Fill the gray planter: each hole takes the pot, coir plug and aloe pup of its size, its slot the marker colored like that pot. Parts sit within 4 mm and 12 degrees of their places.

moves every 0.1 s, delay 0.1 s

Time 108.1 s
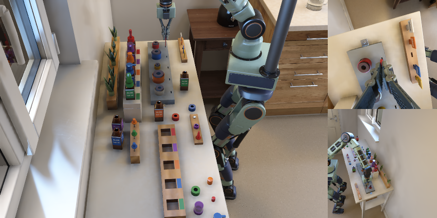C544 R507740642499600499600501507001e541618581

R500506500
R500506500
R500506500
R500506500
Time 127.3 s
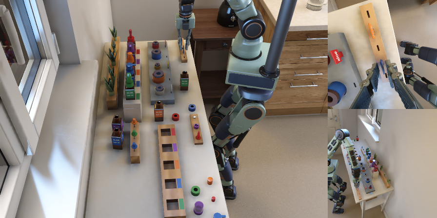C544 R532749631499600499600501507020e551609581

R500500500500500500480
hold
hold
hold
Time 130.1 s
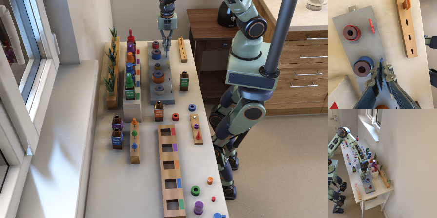C544 R509742618500600499600501507001e548612568

R500505500
R500505500
R500506500
R500506500
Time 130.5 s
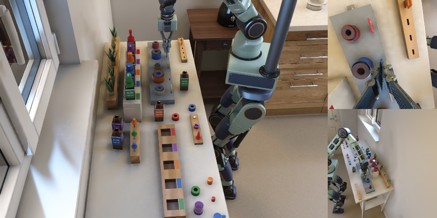C544 R509745618499600499600501507001e546613568

R500506500
R500506500500500500510
R500504500500500500507
hold
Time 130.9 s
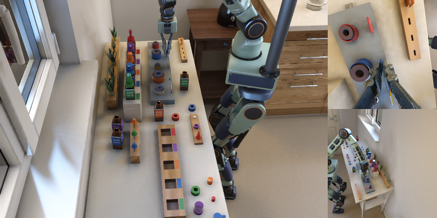C544 R509747618499600499600501507006e544614569

hold
hold
hold
hold
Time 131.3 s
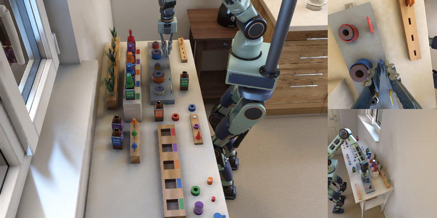C544 R509747618499600499600501507013e544614569

hold
R500489500
R501479501
R505476508
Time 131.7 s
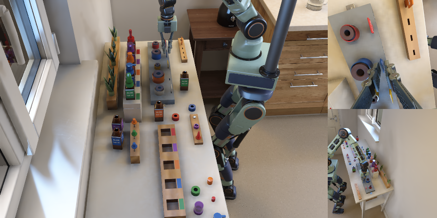C544 R509744618499600499600501507013e545613569

R510480517500500500507
R518486530e506495512
R525493539
R527498544
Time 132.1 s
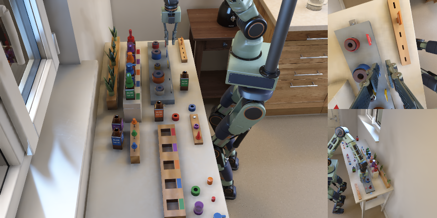C544 R515737627499600499600501507020e551609571

R528500546
R527504544
R524508539
R518512528
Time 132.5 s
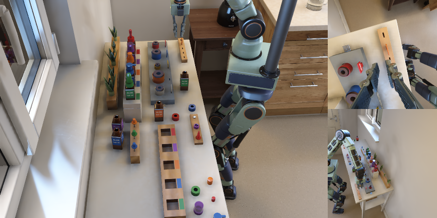C544 R526738647499600499600501507020e550610583

R510513515
R504509506
hold
hold
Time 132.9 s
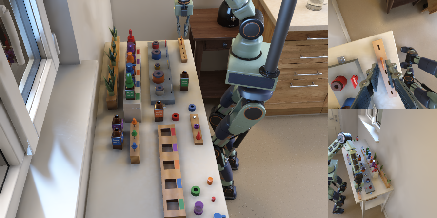C544 R530742653499600499600501507020e548613591

hold
hold
R500507499
R500514498
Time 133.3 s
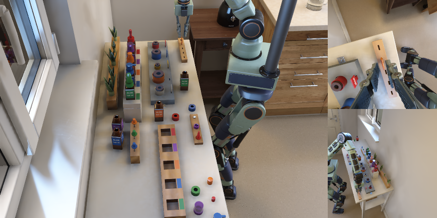C544 R530742653499600499600501507020e548613591

R500516498
R500514499e493507503
R500508499e495505501
Re498502500
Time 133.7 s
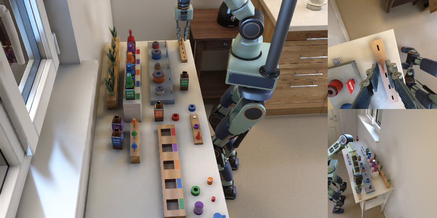C544 R530749652499600499600501507020e545616593

hold
R500500501500500500480
hold
R500500500
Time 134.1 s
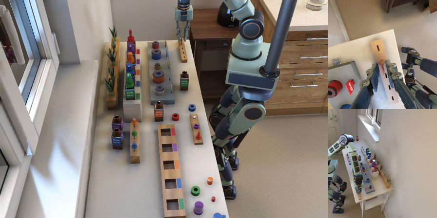C544 R530749652499600499600501507017e544617593

hold
hold
hold
hold
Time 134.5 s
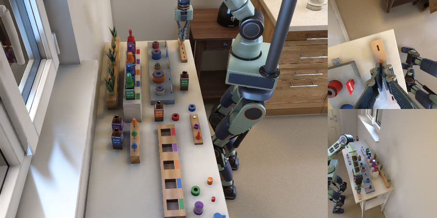C544 R530749652499600499600501507001e544617593

hold
R500488500
R499476498
R497471487
